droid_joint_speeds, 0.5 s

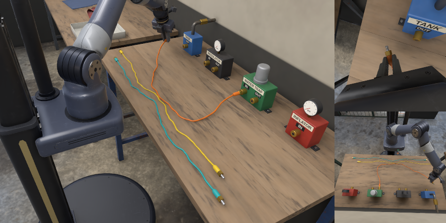R joints -40 61 51 -3 47 7, 589 432 75, 29 20 -94, 56 -83 0, 13. Torso joints 537. Base. Camera -48 -833 673, 36 70 -61, 90 -45 2

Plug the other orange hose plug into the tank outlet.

[0.02, 0.04, -0.06, -0.02, 0.02, 0.06, 1.00, 0.000, 0.000, 0.000, 0.000]
